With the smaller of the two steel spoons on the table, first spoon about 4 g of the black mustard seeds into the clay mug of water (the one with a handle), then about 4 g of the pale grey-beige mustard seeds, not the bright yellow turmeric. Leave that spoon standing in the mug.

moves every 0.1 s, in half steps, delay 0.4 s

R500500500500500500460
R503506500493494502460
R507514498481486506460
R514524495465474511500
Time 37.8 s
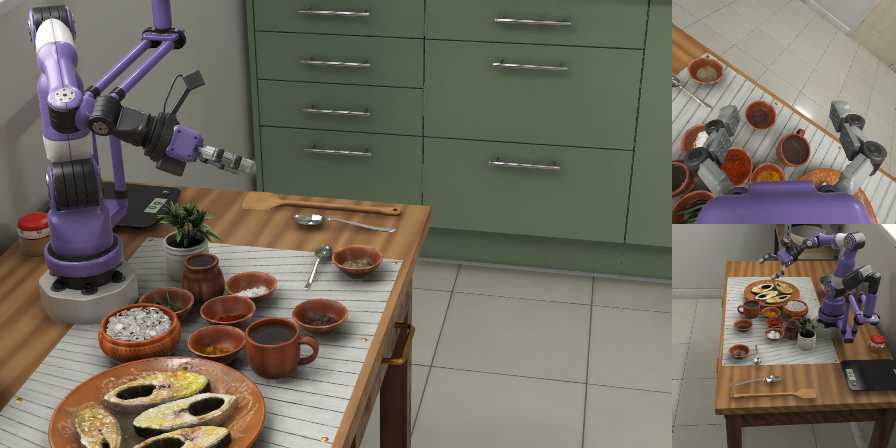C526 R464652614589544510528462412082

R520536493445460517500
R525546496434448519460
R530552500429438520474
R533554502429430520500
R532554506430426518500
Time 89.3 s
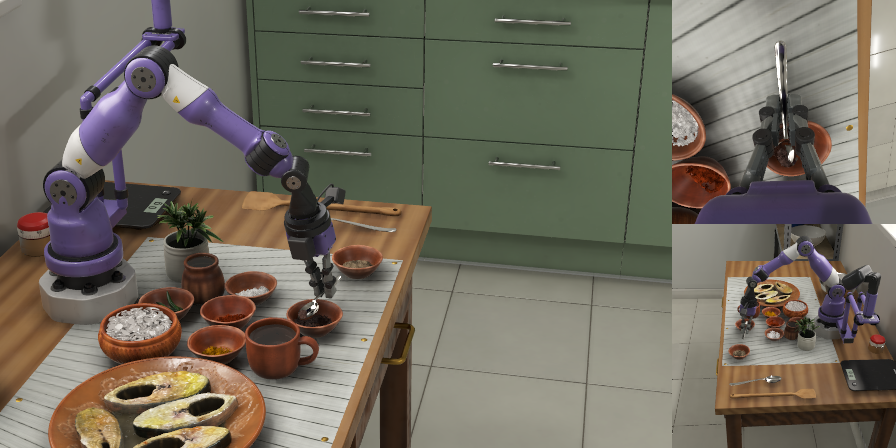C526 R491709629509599511592497460006

R501494498502500501500
hold
R500500500
hold
hold
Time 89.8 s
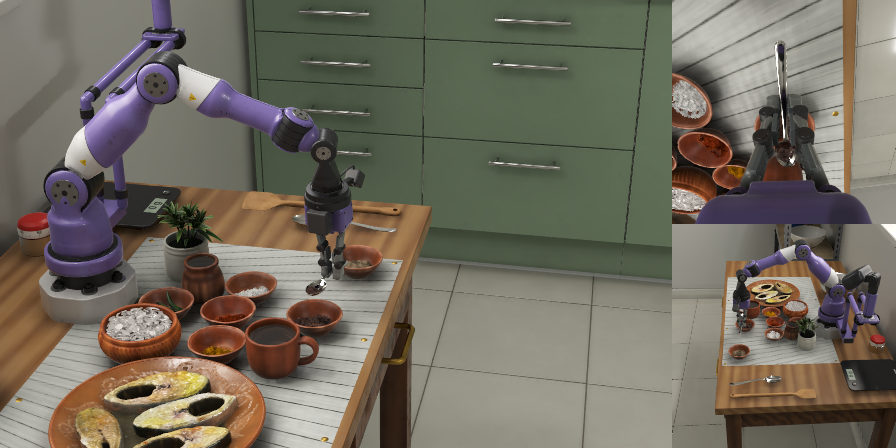C526 R493700629503600506592500460006

hold
R489500487500494500500
R478498472500488500500
R462496450500478500500
R449494431500470500500
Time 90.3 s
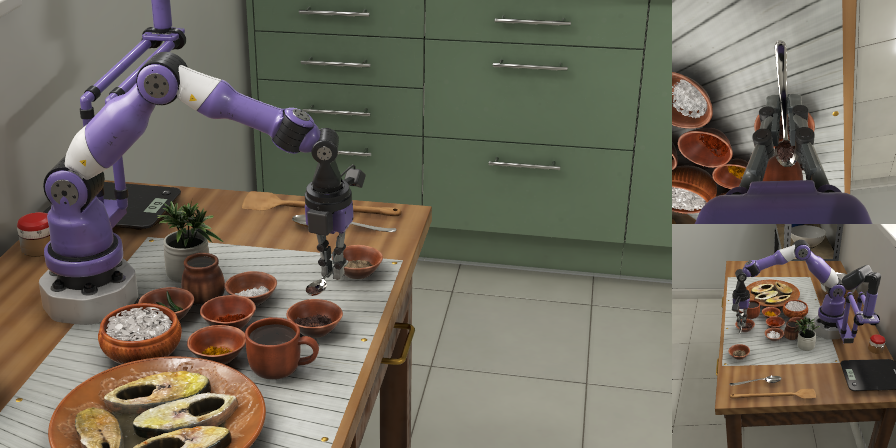C526 R493700629503600507592500460006

R444496424499468502500
R446496425499470502500
R458496442499476502500
R471496462502484497500
R484488478520494473500
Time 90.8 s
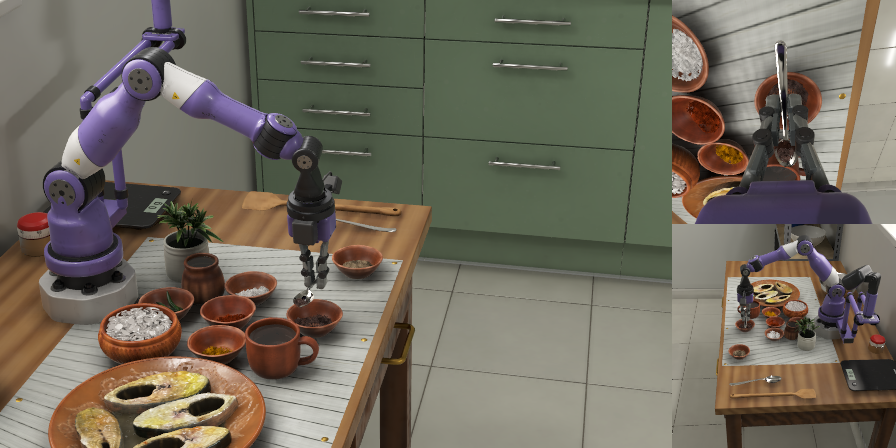C526 R484699616502600508598499478006

R494474488542502449500
R498468493554512433500
R497466490560522425500
R495466486561532423500
R496468482558538431500
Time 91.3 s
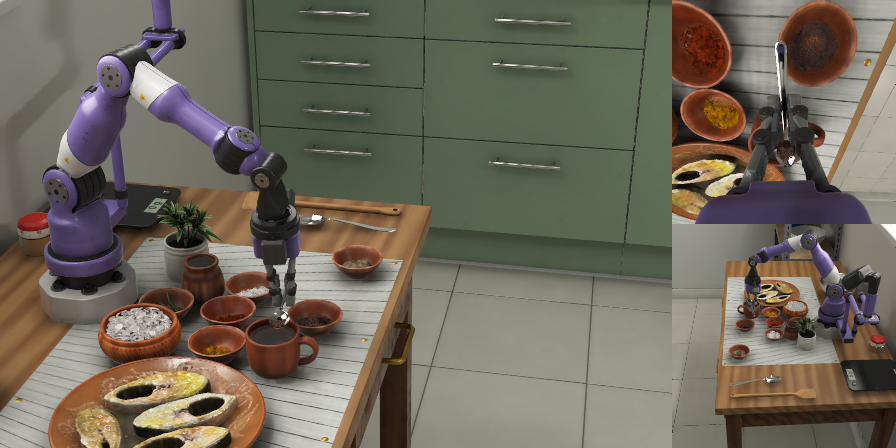C526 R475697604515597519599486493006

R497478483545532449500
R497488490527520470500
R498494496512510487500
R500496500
R506498512498498503500
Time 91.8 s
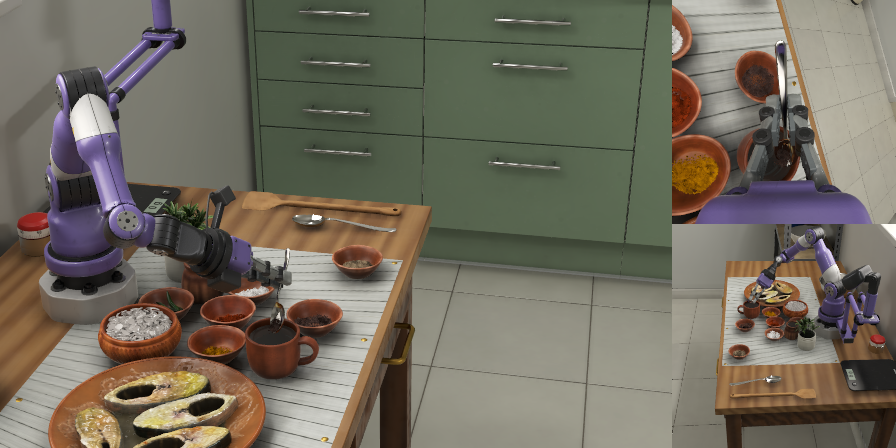C526 R474688601576546546565443450006

R513498529496490509500
R521498555494480515500
R530498584489470522500
R538498607484464528500
R545498622481460533500
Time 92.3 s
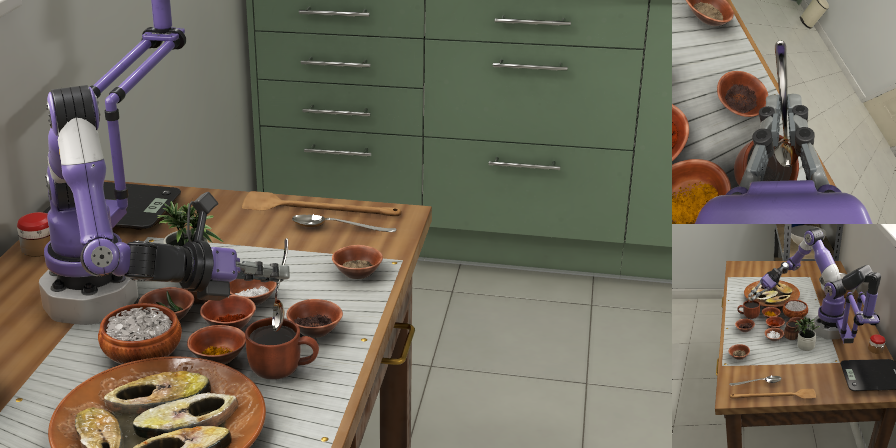C526 R475686602581537545558442442006

R547496626480460535500
R548496627480462535500
R546496620481468533500
R541498610480474530500
R533498586485480524500
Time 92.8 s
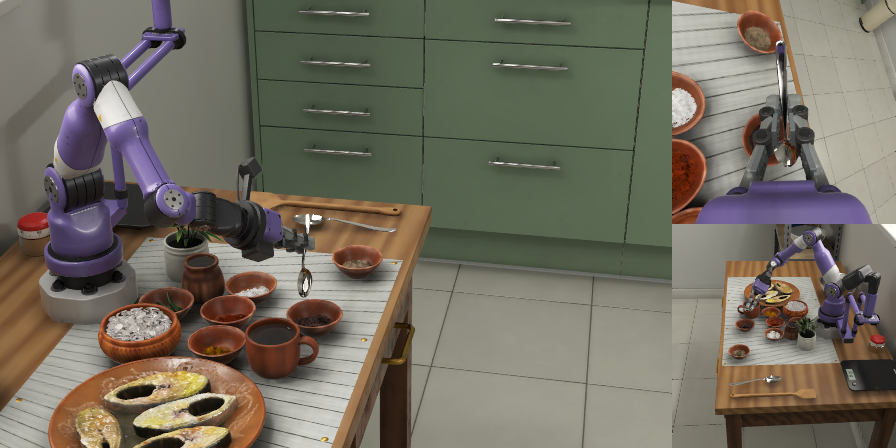C526 R484686625556558559582453468006

R524500559491486516500
R514500532496492509500
R505500514
hold
hold
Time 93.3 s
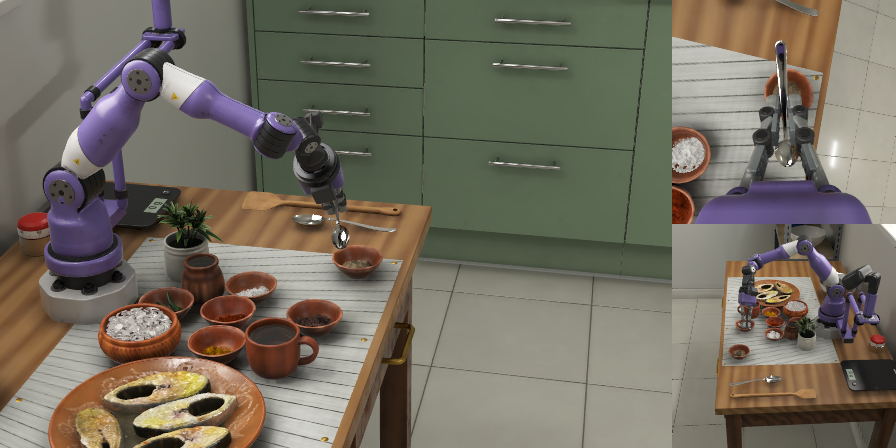C526 R496685658516581556598479502006

R502502501
R506508509507502498500
R512516521518504496500
R520528534530508492500
R524534542539510491500
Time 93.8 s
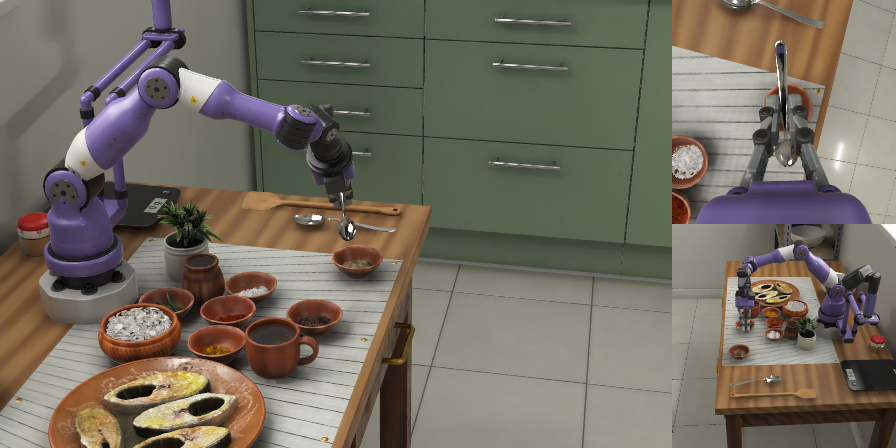C526 R497685660513582555598482505006

R520530537533508492500
R516526526524506495500
R511530518
R509536511503502500500
R507534508
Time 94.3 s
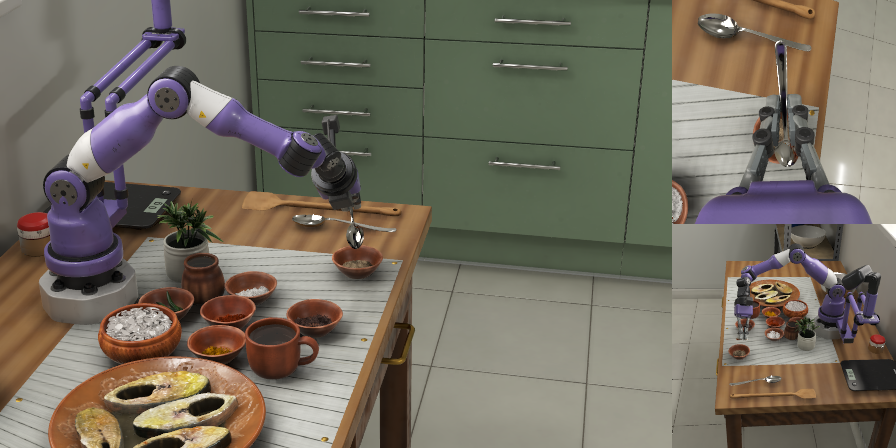C526 R501692669520566572597477494006

R506528505500502497500
R504518501495512486500
R500512497489522475500
R496510495486526468500
R494510495485524467500
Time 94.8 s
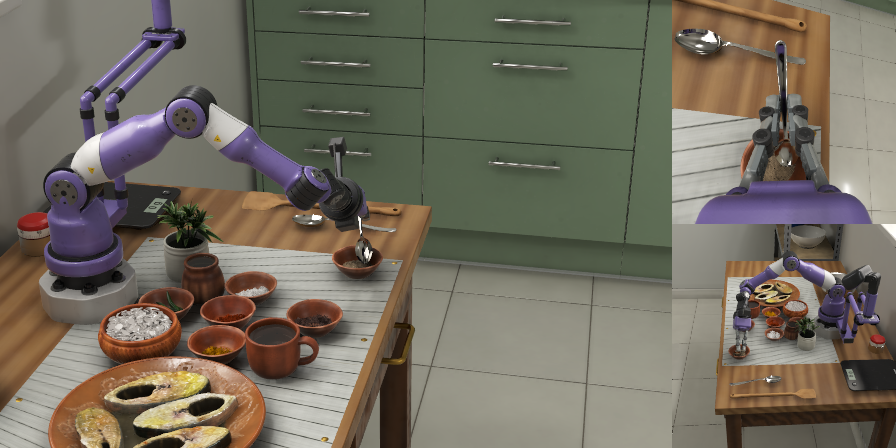C526 R504700673523560576596476490006

R486512495481520469500
R481514496477518473500
R478512499482510484500
R478508503486502495500
R478504506492498501500
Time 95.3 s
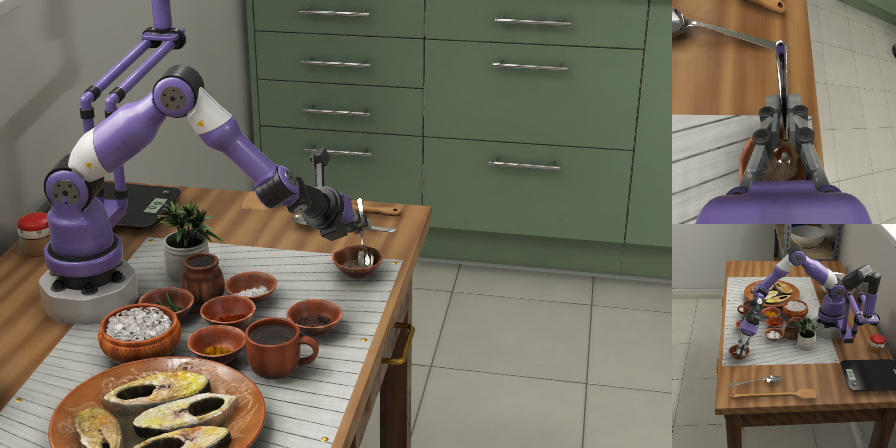C526 R503704672553558562583450476006

R479500505494496508500
R485504504488492513500
R493506502480490517500
R499508502476492519500
R499506502473492523500
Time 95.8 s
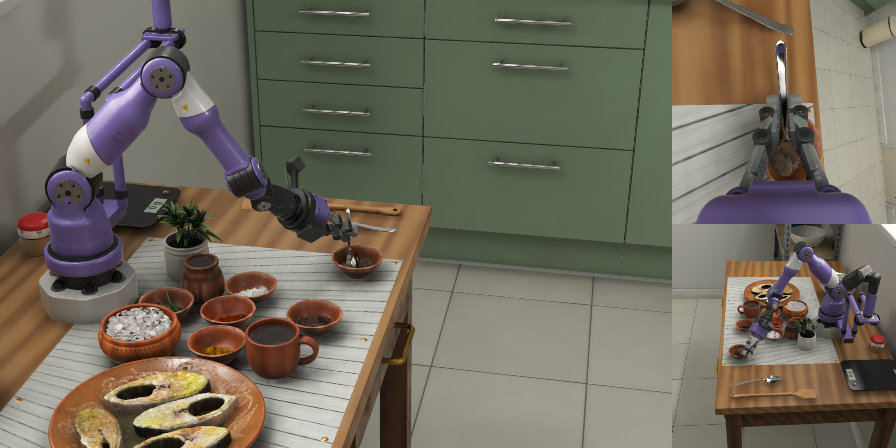C526 R497706672561560551577439480006

R498508503466490532500
R498508503459488542500
R506504502465490548500
R513498499477492552500
R512492501482496539500
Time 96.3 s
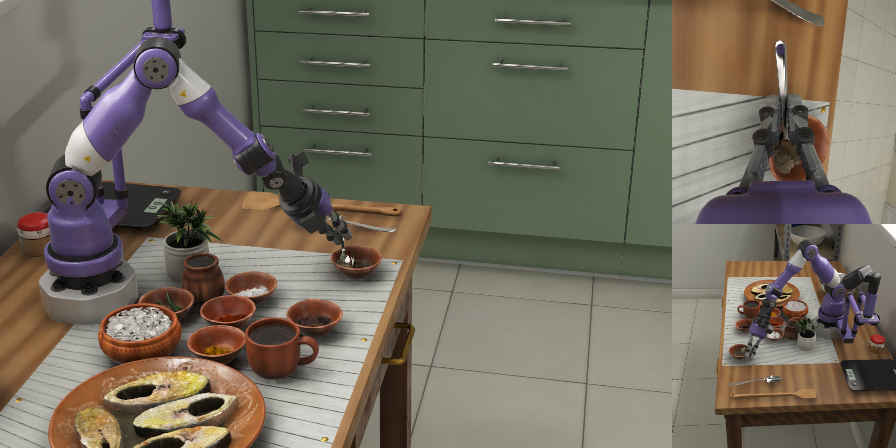C526 R496708673544580540588453499006

R509488504479498519500
R501476506481498509500
R492456501490500507500
R490460497
R495482496500500503500
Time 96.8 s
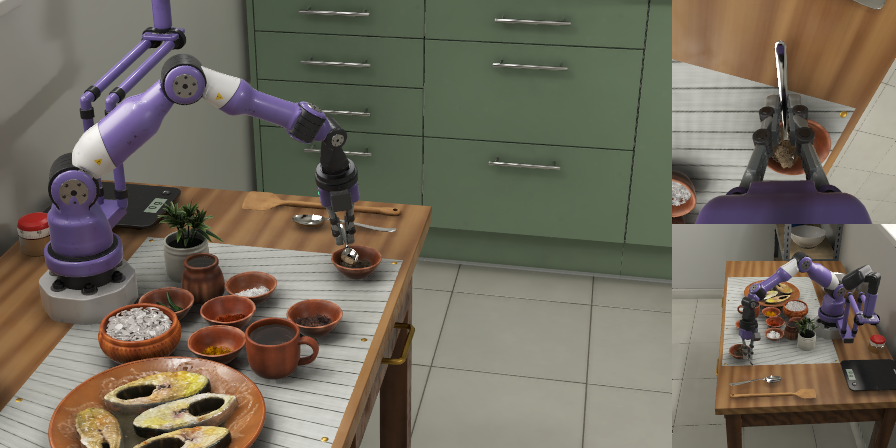C526 R498708673505598517599493513006

R498496499
R500500500
hold
hold
R500500497
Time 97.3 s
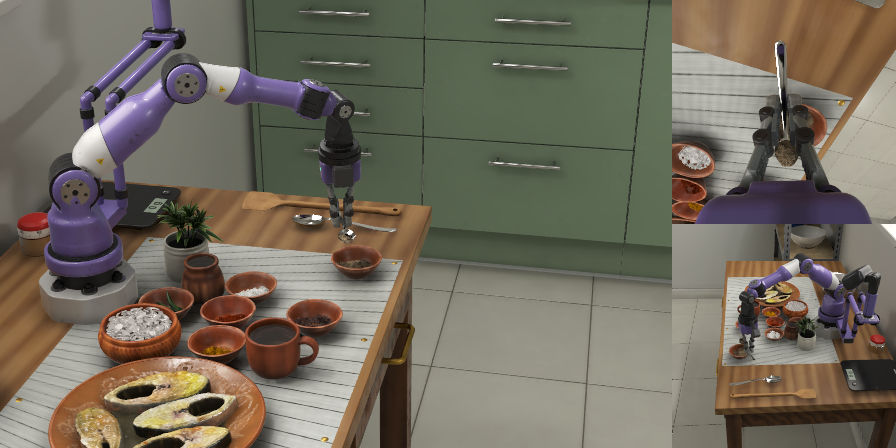C526 R497700673500599511599499514006

R495500484
R490498466499504502500
R480498439497506500500
R474498414497508500500
R470498396497512500500
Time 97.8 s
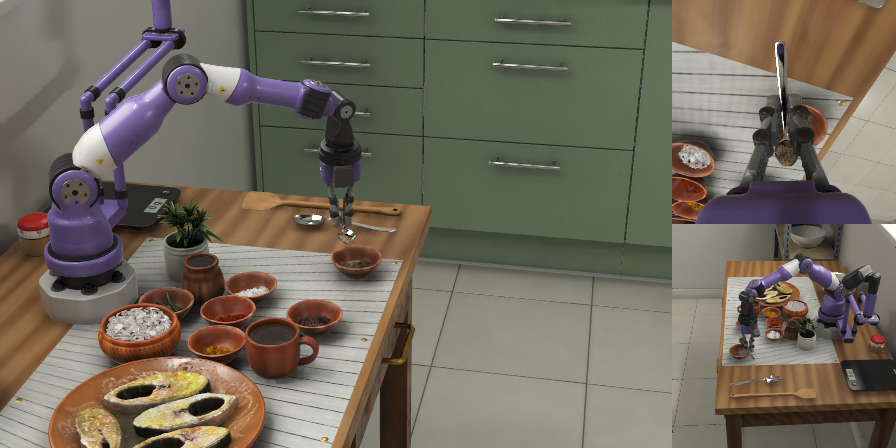C526 R496700673500599511599498514006

R469498386496516502500
R467496382496516502500
R467496382496516502500
R469498383496518502500
R469496383498520503500
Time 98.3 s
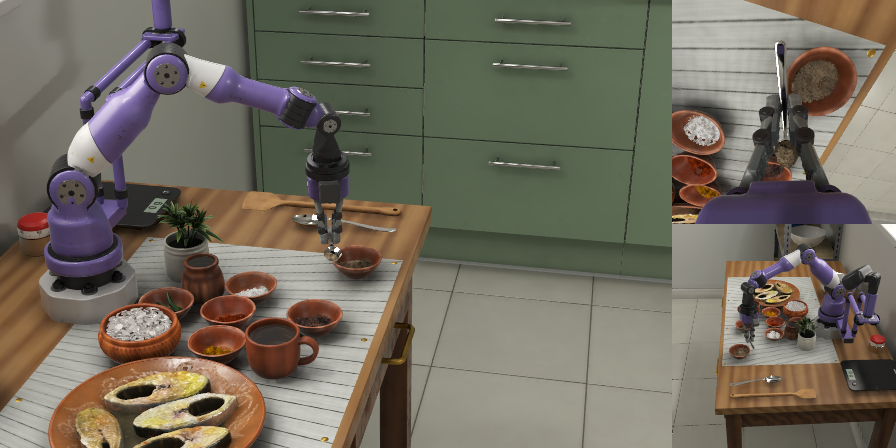C526 R490700651501599510600498505006

R471496390496518502500
R473498401497514500500
R481498424497510500500
R488496449501508496500
R493486472518506469500
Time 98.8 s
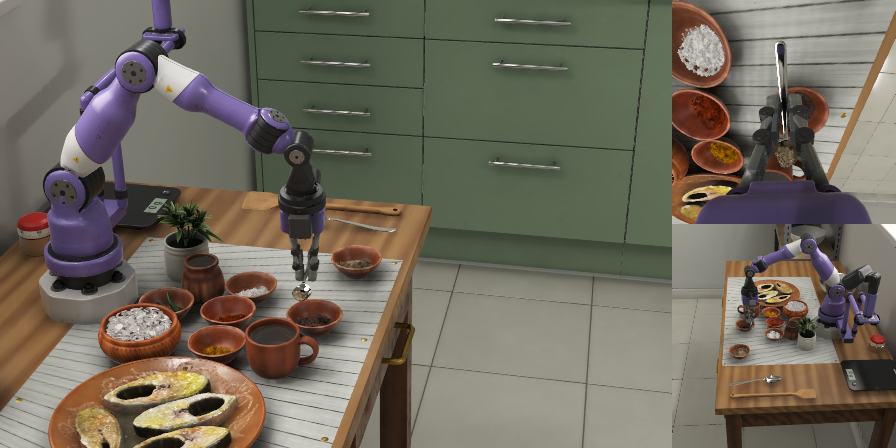C526 R482699619501600509599500488006

R495474486538506438500
R496466492548514421500
R494464491551524413500
R495464486550534418500
R495470484546538427500
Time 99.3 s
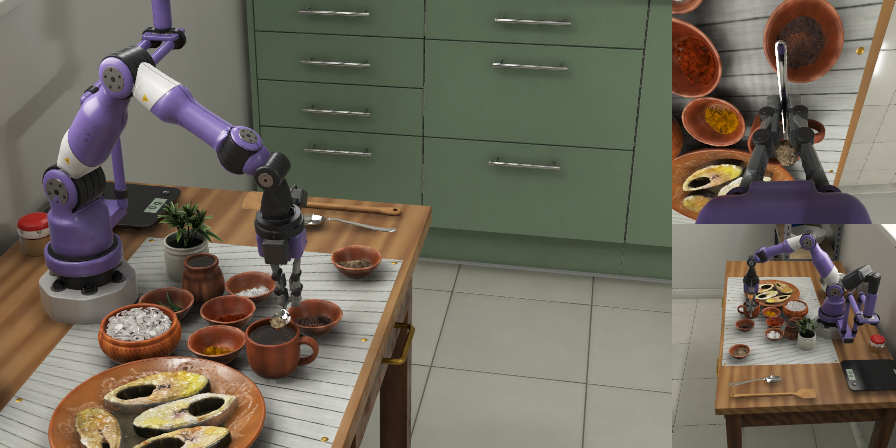C526 R478697604519597517597485479006

R493482485533530448500
R497490490520520470500
R500494497508508489500
R500496500504502498500
hold
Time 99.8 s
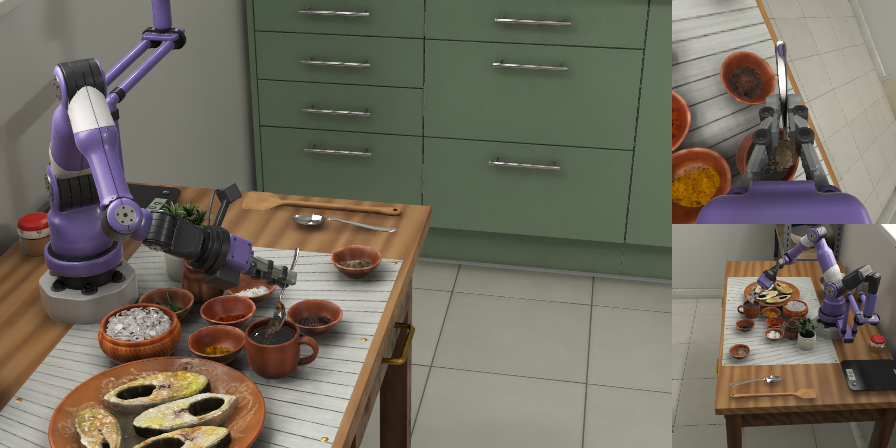C526 R476688601583545534556442440006

hold
R500500500
hold
hold
R502500504
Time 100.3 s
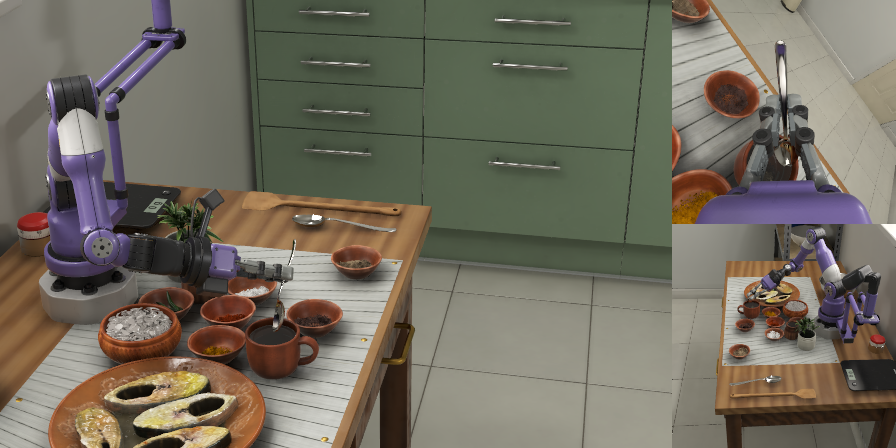C526 R476686600588535532547442433006

R506500519499496502500
R514500538499492504500
R527500564500488510500
R537504592501484513500
R544508609499480514500
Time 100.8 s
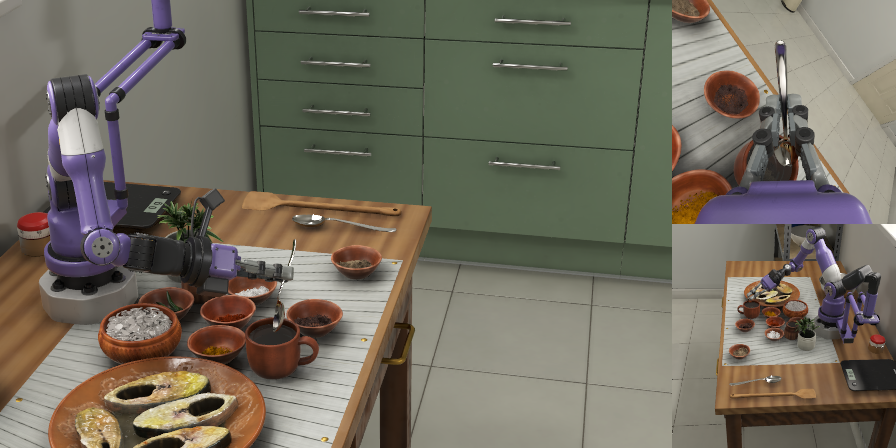C526 R476686601588535532547442434006

R546510620498478516500
R546512623498478516500
R549514623498480516500
R550516621498482516500
R549516620501484516500
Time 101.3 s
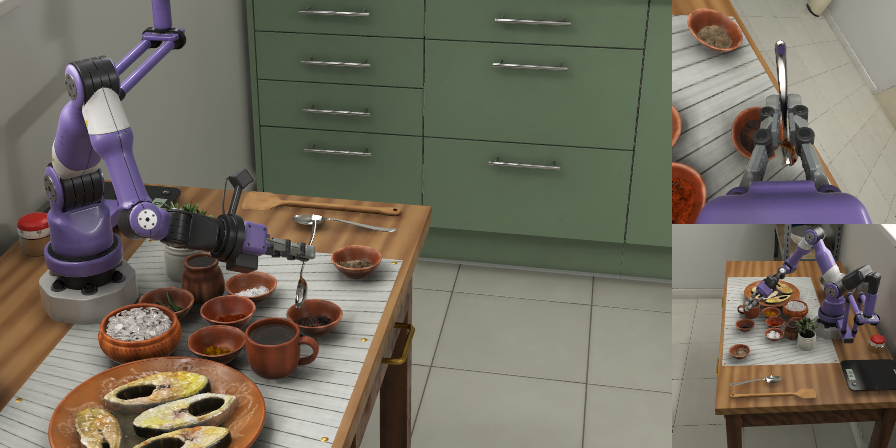C526 R485688624578544544562448442006

R546518613499486514500
R541520600498490513500
R531514572500494510500
R520512547501496506500
R514524525
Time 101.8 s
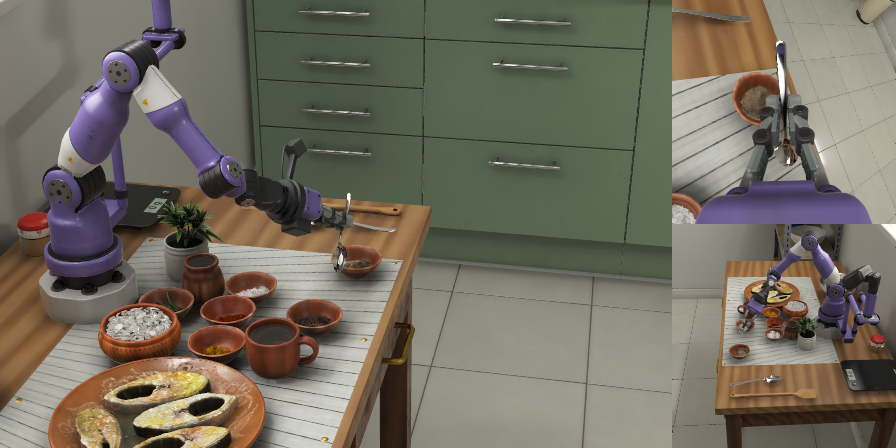C526 R499692657561556555579458455006

R511536513
R508536506
R508528503498502499500
R502518501493510490500
R497510500487518481500
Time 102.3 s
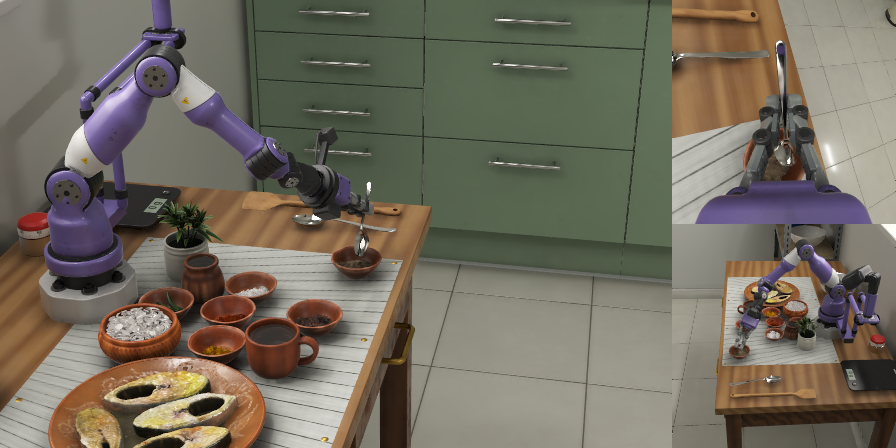C526 R506698672555560558583463459006

R494506501483522475500
R492508501481518476500
R484512501478510486500
R479512502477504498500
R474508501484500505500
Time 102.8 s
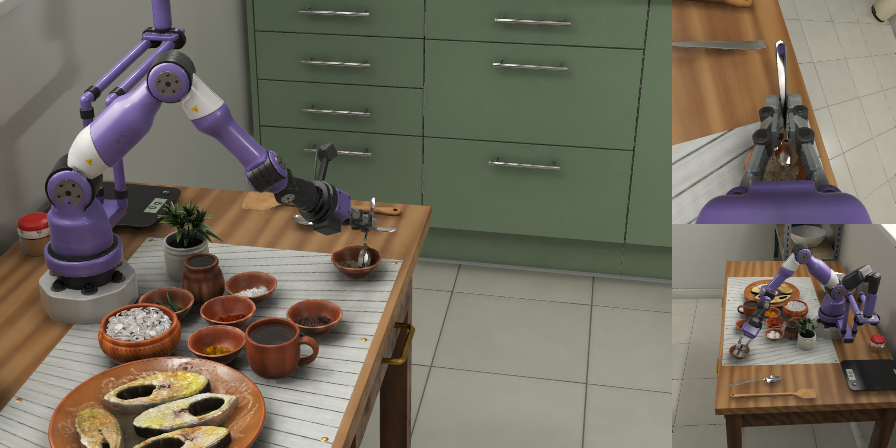C526 R507704673566557548575452454006

R472506502491496509500
R482506501489492515500
R492506504483490523500
R498506503481490526500
R499508502480492530500
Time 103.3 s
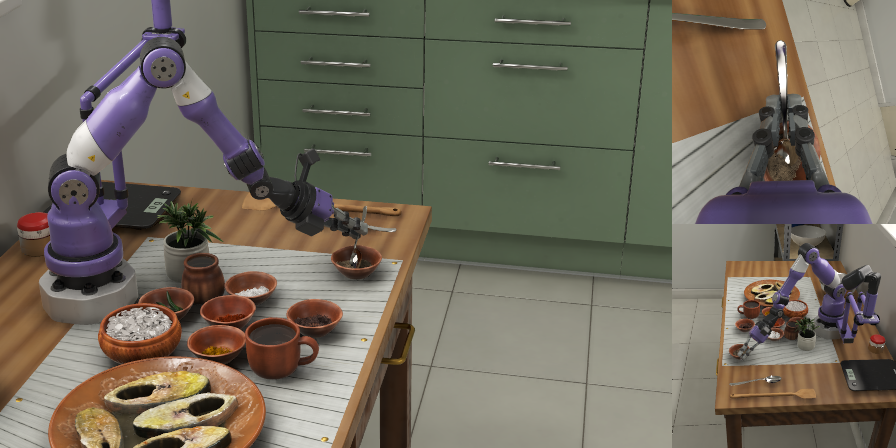C526 R501706673573560534569440460006

R498510503475490541500
R498510503471490550500
R504502501480490555500
R512496497493492557500
R514492495491494546500
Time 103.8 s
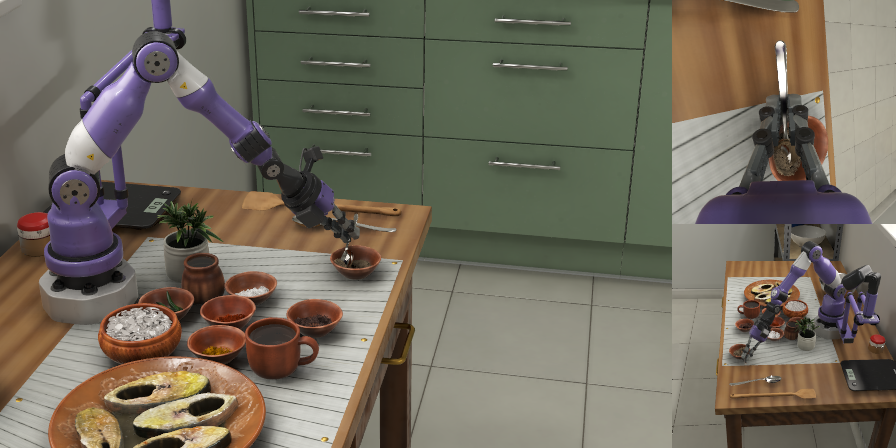C526 R499708674552581527585453476006

R513490499482498524500
R503476502485500511500
R492456497493500510500
R491458496
R495480496500500503500
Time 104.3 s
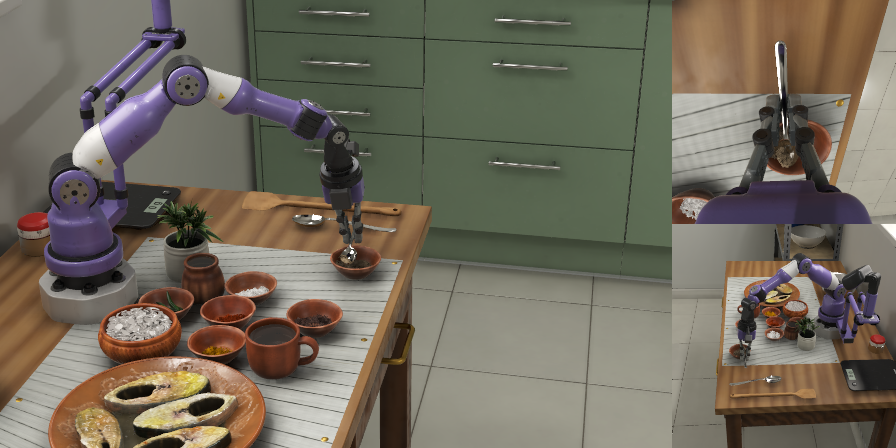C526 R502708674508599515599494487006

hold
hold
hold
hold
R498500499
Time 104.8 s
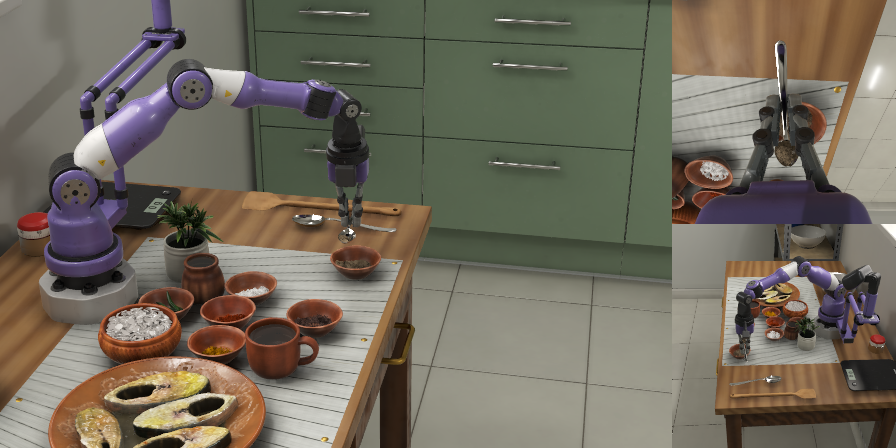C526 R500700673502599510599499488006

R493498485
R489498465
R479498437499498502500
R469498413
R465496395497502500500
